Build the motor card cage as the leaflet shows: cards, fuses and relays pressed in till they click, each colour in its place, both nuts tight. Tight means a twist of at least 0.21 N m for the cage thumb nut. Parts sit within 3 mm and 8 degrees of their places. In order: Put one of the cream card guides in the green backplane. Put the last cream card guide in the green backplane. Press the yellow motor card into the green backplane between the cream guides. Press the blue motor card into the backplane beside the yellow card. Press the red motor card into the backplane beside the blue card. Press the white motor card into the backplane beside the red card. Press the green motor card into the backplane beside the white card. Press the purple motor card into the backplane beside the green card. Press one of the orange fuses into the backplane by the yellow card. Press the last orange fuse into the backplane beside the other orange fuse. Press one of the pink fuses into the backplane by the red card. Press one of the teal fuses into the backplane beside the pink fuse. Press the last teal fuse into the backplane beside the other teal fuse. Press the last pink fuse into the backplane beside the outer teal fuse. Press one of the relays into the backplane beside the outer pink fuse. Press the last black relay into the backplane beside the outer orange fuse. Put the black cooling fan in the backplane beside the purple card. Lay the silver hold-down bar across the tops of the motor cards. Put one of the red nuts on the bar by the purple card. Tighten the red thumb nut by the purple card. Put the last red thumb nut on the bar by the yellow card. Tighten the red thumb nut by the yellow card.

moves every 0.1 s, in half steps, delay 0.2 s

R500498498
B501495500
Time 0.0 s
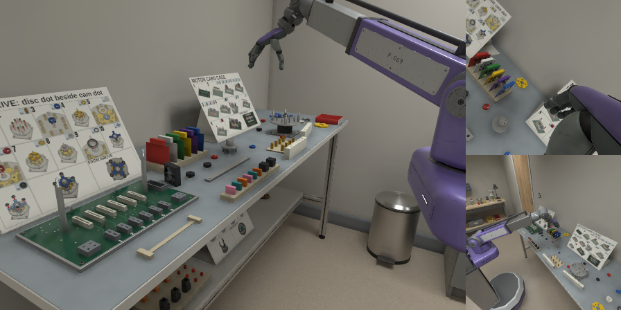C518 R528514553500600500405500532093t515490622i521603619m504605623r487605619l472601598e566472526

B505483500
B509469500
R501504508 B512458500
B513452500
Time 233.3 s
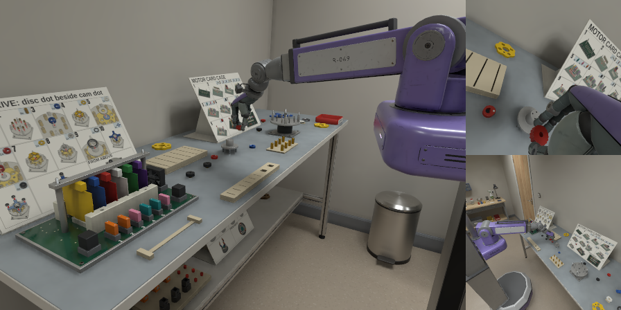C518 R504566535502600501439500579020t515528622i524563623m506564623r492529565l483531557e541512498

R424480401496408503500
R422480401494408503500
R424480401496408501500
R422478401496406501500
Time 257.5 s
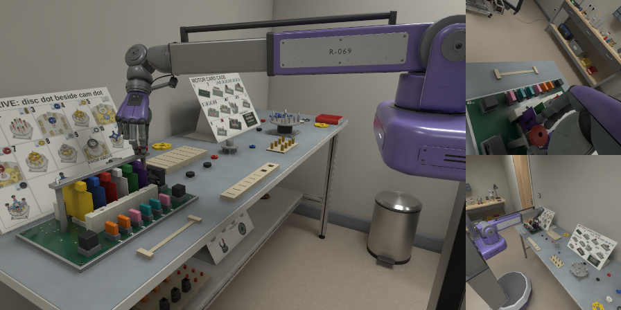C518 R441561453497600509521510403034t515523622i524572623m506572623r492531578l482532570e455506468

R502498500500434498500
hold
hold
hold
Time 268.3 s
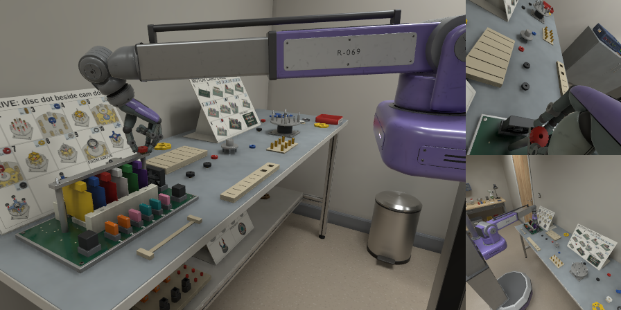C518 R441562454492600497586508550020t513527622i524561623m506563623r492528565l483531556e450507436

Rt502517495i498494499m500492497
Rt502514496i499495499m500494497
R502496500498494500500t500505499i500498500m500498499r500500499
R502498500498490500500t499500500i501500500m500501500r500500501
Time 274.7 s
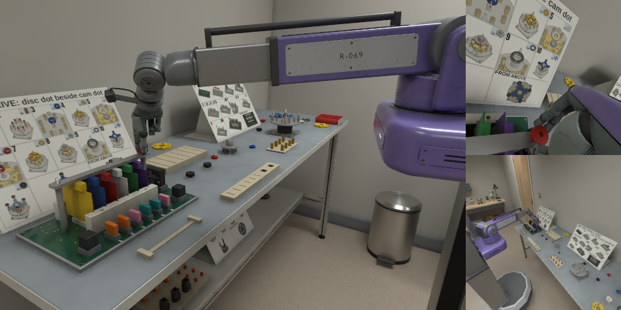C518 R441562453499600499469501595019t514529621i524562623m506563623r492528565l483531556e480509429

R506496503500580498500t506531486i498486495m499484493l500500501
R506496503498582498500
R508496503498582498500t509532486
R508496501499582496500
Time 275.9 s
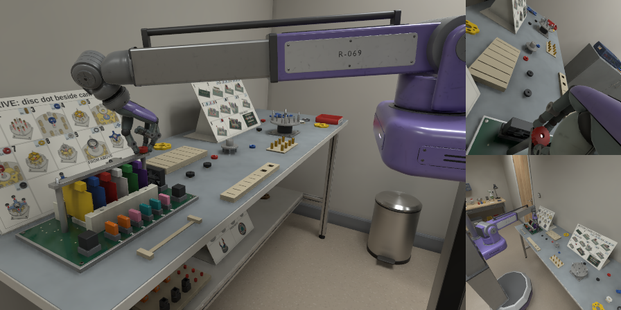C518 R441562454499600501577500564017t508530621i524560622m506564623r492529564l483531556e447509432

hold
R506496503498496500500t515527488i497489496m498484493
R508496501496492499500t506512497i498495499m499493498r500500499
R508496501498490500500t499500500i500501500m500501500r500499500l499500500
R508496501498484500500r499500500l500500499
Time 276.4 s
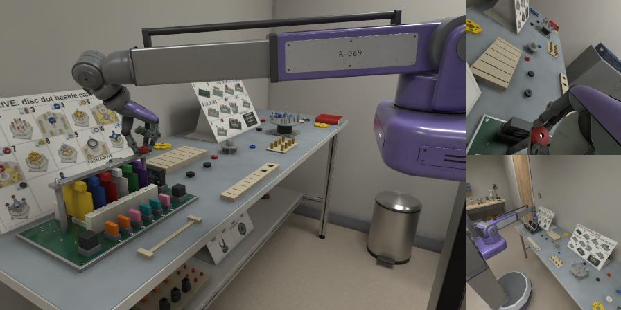C518 R441562454499600500575500566018t510529621i525560622m506564623r492529564l483531556e448509432

R506496501498462500500t499501499i500501500m500502500r500501500l501500500
R502494500500436500500t499501499r500501500l501500500
R502494500500414500500t499500499i500502500m500503500
R504496501500400502500t501497499i500506500m500506500r500500502l500500502
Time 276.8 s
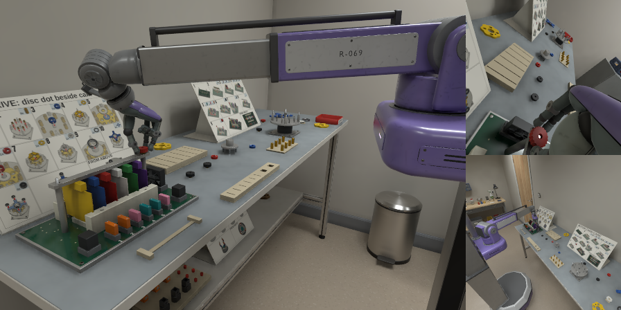C518 R441562454500600499559501581024t510525622i525562623m507566623r492529565l483531556e452509430

R504496502500394502500t504495500i499510500m500506500r500500503l500500509
R502498500502392502500t505496500i499508500r499501510l500500507
R502500500501392504500t504499501i499503501m500501500l500501509
R502500500499392504500t502501501r499502506
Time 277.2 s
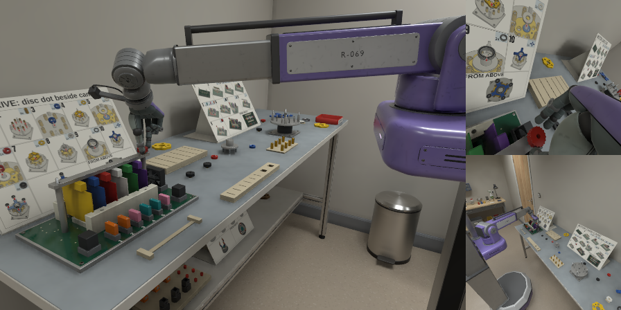C518 R441561454501600499489501599034t512522621i524570623m507572623r492529568l483530561e470508427

R504500501500392502500r500501503l500501505
R504500501499402504500i500500499r500501502
R502498502499440504500l500501502
R502496502499478504500l500501502
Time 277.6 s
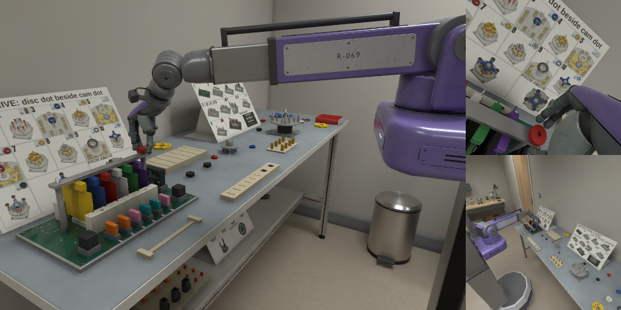C518 R441562453502600500421501561035t515522622i524572624m507572623r491531577l482531568e488508436

Rt500501500l500501502
hold
Rt500502500m500497500
R502498502500504500500t500505500i500498501m500494500
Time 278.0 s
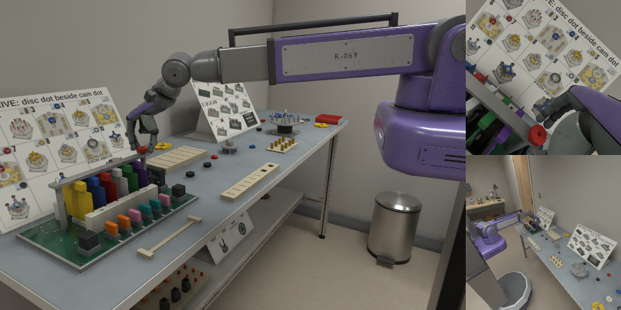C518 R441562453500600500411500546034t515523622i524572623m507572623r491531578l482532570e493508441

R500500502500510500500t500505500m500494500
R500500500498512500500t500505500i500496500m500494500
R502498500500512500500t501500500i500493500m500494500
R502498500500512500500i500492499m500494499
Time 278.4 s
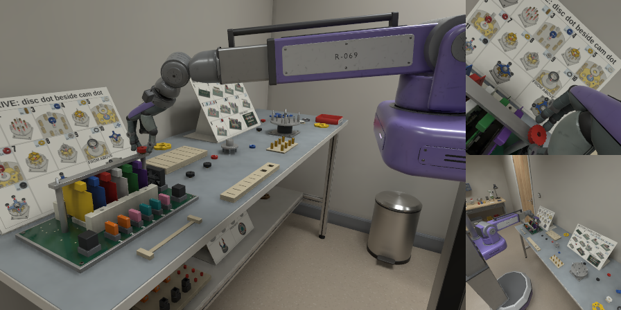C518 R441562454500600500413500550027t514526622i524570624m507566623r491531578l482532570e492509441

R502498502500516500500i500493499m500498499
R502498502500532500500t501503499i500499500m500497499
R502498500500550500500t501516495i499494499m499492497r500499498l500500499
R502498500500556500500t502525491i498489497m499488495r500499496l501499496
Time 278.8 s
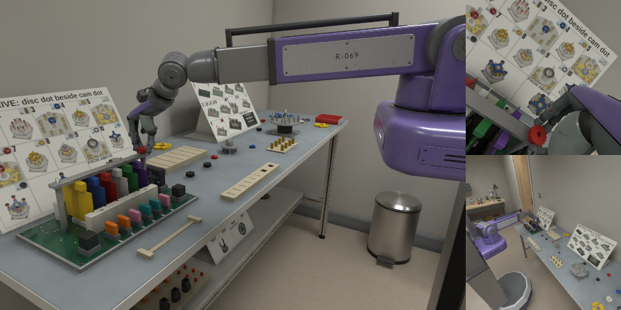C518 R441562454500600499420500560023t515525622i524564623m507563623r491531578l482532570e491509439

R502498500500556498500t504528489i498486496m499486493
R504498502500554498500t507528489m499484493r500499496l502499496
R504498502500554500500t509528489r500499496l502500496
R504498502500554500500t512531487i497486496m498483492r500499496l501500496
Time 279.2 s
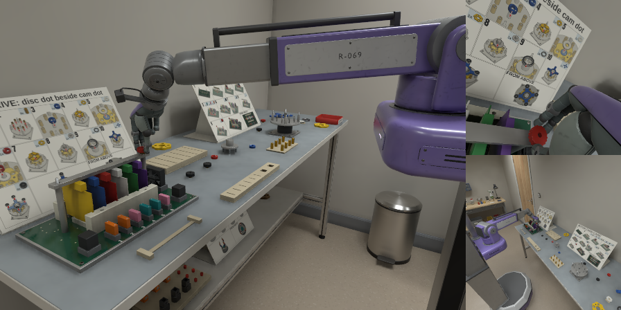C518 R441562453500600499451501587019t510529621i525562623m507562623r491530575l483531566e484509432

R502498502500552498500t514531486m498483492r500499496l501499496
R502498502500540498500t516531486i496486496r500499496l500499496
R504498502500526498500t518530486i496486495m501483492r500499496l500500497
R502498502500496500500t520530486i495485495r500499496
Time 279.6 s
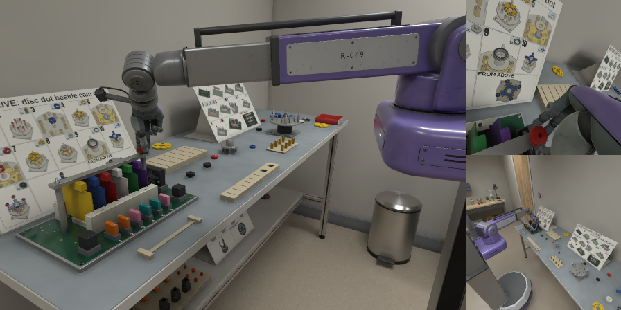C518 R441562454499600500487500599015t505531620i526560622m504561623r492529571l484531561e475509427

Rr500500496l500501498
hold
hold
Rt518531485i497482494m498486493r500500497
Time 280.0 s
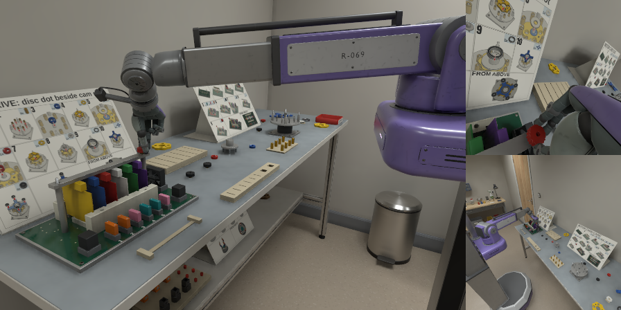C518 R442562454499600500488500599016t509530621i524562623m507559622r492528566l483531557e474509427

R496498499500498500500t514524490i498486496m498489495r500500498
R494498499500488502500t505509498i499495499m499496499r500500499
R494500499500478502500t499500500i501500500m501500500r500500501
R496500499500468500500t500499500i500501500m501501500
R496498499498456500500
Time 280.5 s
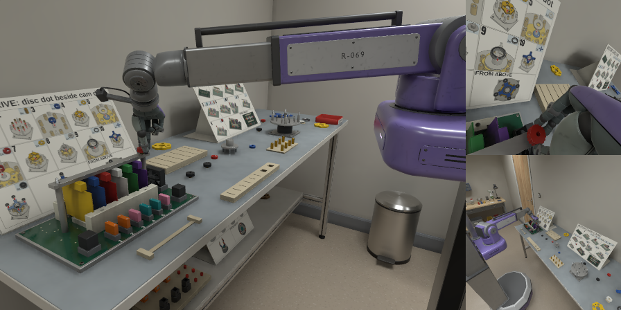C518 R442562454499600500482500598017t508529621i523564623m506560623r492528565l483531556e475509427

R498498500498432502500t501500499m500500499
R500494500500418502500t501498499i500502500m500502499
R502476500500444502500t503495500i500506500m500507499r500500503l500500502
R502458500t505492500i500510499m500512499r500501506l499500508
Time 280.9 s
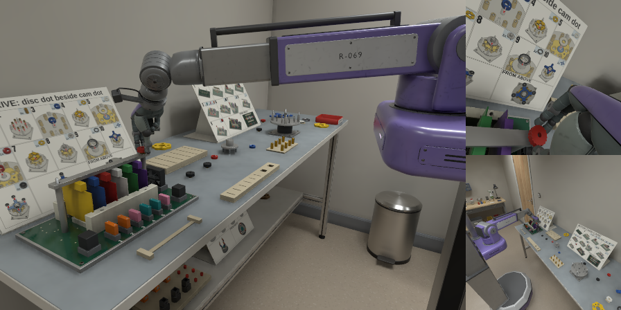C518 R441562454500600499438501579023t509526621i523565623m507563623r492528566l483531556e486509433

R502448502t505492501i500511500m499512500l500499508
R504448502500500502500t503496501i500507500m499507501r499502508l499501509
R504468502t502499501i500502501r499502505
Ri500499500r500501503l500501505
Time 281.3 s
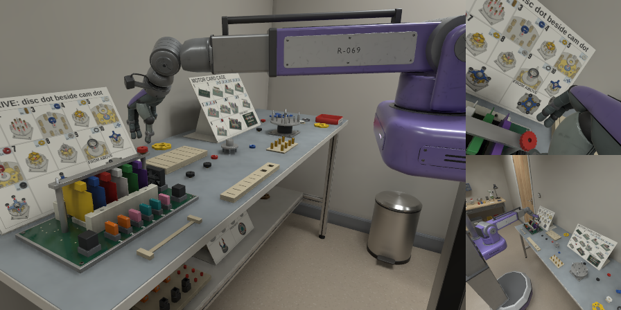C518 R441553454500600499431500573042t513519621i524576623m507575622r492529572l483531564e488503435

Rr500501502l500501503
hold
R502498500l500501502
B499496500
Rl500500501 B498488500
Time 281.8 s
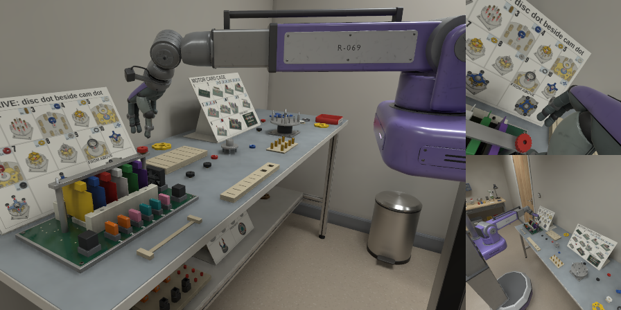C518 R441551454499600499431500573042t515519622i523576623m506576623r491531578l482532569e489499435

B496480500
B494472500
B493465501
B492458501
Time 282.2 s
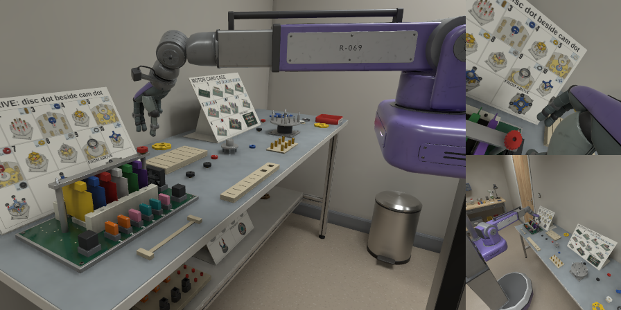C518 R444551459499600499431500573042t515519622i523576623m506576623r491532579l482532570e491499439

B490452500
B489446500
B488441501
B488437501
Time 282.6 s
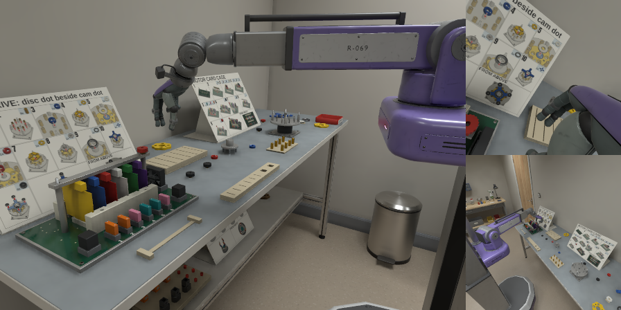C518 R454551476499600499431500573042t515519622i523576623m506576623r491532579l482532570e500499455

B487434500
B487433500
B486432501
B486433501
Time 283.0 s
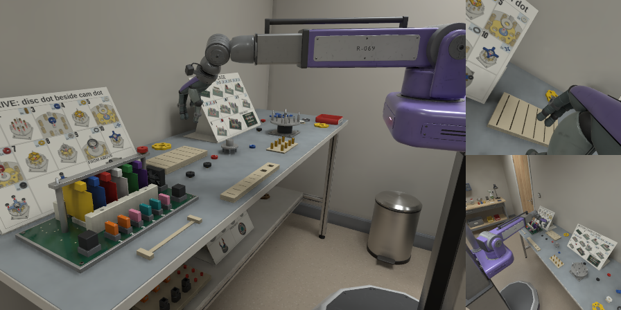C518 R469551501499600499431500573042t515519622i523576623m506576623r491532579l482532570e514499479

B487434501
B488436500
B488439500
B489445501
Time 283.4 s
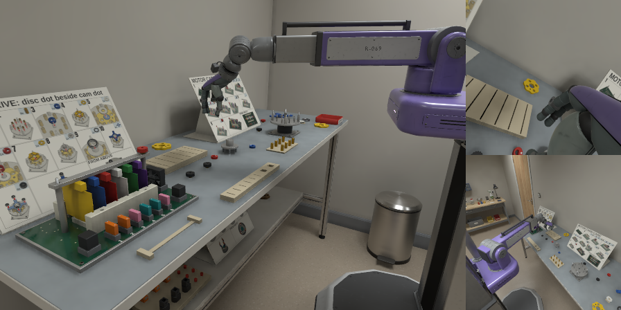C518 R483550527499600499431500572042t515519622i523576623m506576623r491532579l482532570e529499505

B490450501
B491456500
B492462500
B494469500
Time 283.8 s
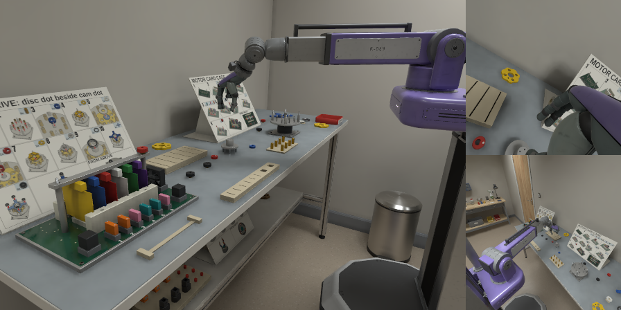C518 R495550548499600499431500572042t515519622i523576623m506576623r491532579l482532570e542499527

B495478500
B497486500
B499494500
hold
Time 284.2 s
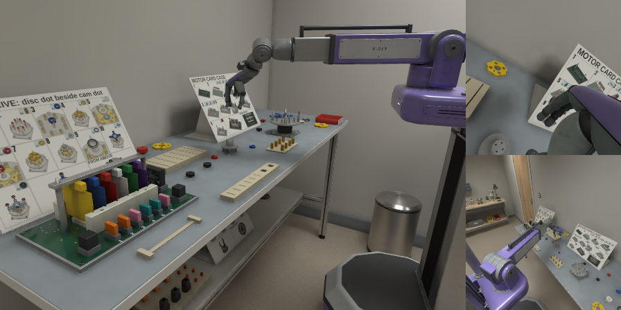C518 R502550559499600499431500572042t515519622i523576623m506576623r491532579l482532570e549499539

hold
hold
hold
R512498520500496500500
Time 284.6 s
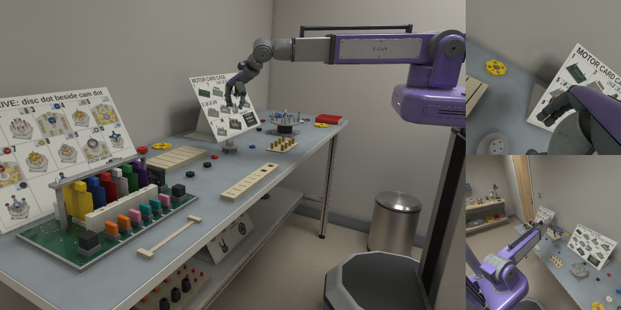C518 R502551559499600499431500572042t515519622i523576623m506576623r491532579l482532570e550499541

R523500539500492500500
R536502563500488500500
R546502583500486500500
R552502597500482500500
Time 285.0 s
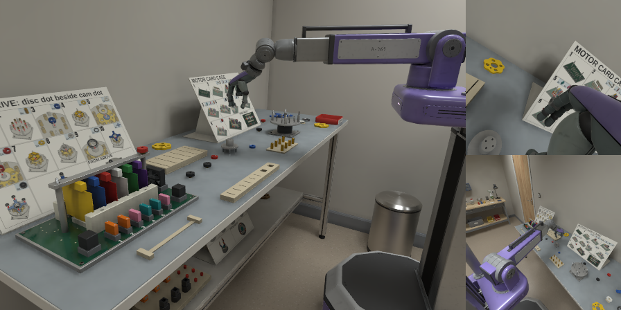C518 R505551565500600499428500569042t515519622i523576623m506576623r491532579l482532570e552500544

R557504608500480500500
R558504612500480500500
R556504612502480500500
R552504614502480500500
